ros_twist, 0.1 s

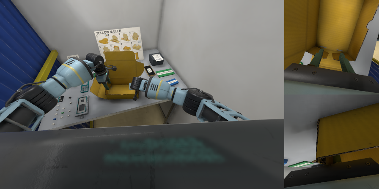R 579 3 875, 59 -1 -81, 1 100 0, 9. L 568 219 929, 3 -6 -100, -100 3 -4, 52. Base. Camera 77 -5 1437, 61 -3 -79, -5 -100 0

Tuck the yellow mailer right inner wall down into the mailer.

right_twist: {linear: {x: -0.003, y: 0.000, z: -0.011}, angular: {x: 0.00, y: 0.00, z: 0.00}}
right_gripper: {position: 0.007}
left_twist: {linear: {x: 0.000, y: 0.000, z: 0.000}, angular: {x: 0.00, y: 0.00, z: 0.00}}
left_gripper: {position: 0.052}
cmd_vel: {linear: {x: 0.000, y: 0.000}, angular: {z: 0.00}}
